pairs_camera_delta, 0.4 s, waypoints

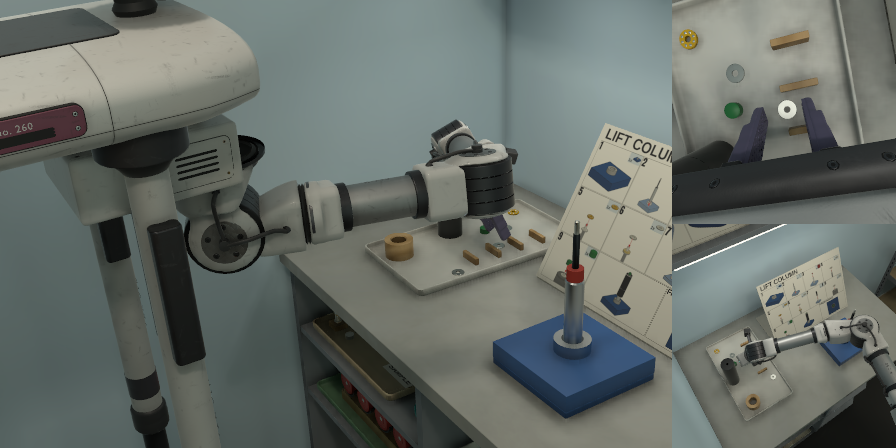R 313 9 1715, 46 70 55, 44 35 -82, 38. Base. Camera 819, -8 -90 -43

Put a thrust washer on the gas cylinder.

position x=+3 y=+7 z=+5 rotation rx=+0.3 ry=-0.1 rz=-0.1
